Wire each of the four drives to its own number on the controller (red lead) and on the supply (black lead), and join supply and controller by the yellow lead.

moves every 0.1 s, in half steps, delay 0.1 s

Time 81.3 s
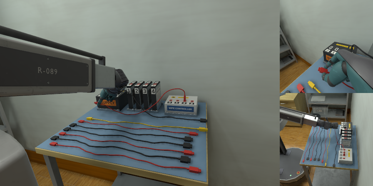C518 R443577451437578503506501600000t512537622i516562622m507533570r492529564l483530557e468533399

R558420503496510463500
R558422503496510463500
R558424503495510465500
R564426503495510465500
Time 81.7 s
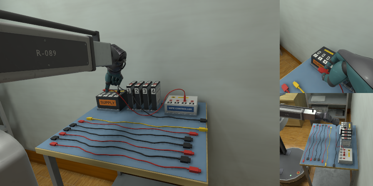C518 R459558452464593504515501599000t512536622i516562622m507533570r492529564l483530557e468508398

R569432506496510463500
R579444510494510463500
R588456514493510465500
R595472517494508467500
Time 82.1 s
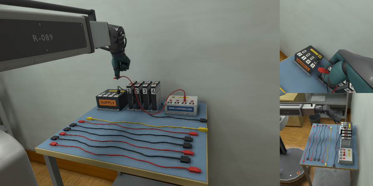C518 R473545453487599503522500598000t512536622i516562622m507533570r492529564l483530557e469497400

R599484518494506469500
R602492520493506471500
R602496520493508471500
R602500522494508469500
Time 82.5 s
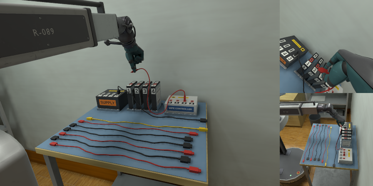C518 R498540457512599498528499596000t512536622i516562622m507533570r492529564l483530557e479492408

R596504519492506468500
R567512516490506467500
R537522511486506466500
R514530508484506465500
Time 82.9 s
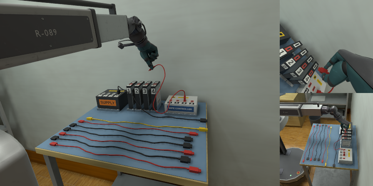C518 R515540460531595492532498595000t512536622i516562622m507533570r492529564l483530557e484494414

R501534507484506465500
R495536507484506465500
R494536504484506465500
R495536502484504467500
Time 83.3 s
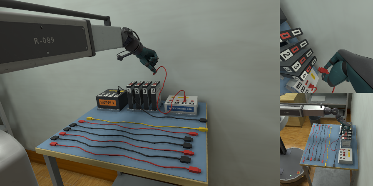C518 R517546460554582480536500593000t512536622i516562622m507533570r492529564l483530557e475503420

R497532503487504470500
R498522504490504478500
R499514502493504486500
R500510500497502492500
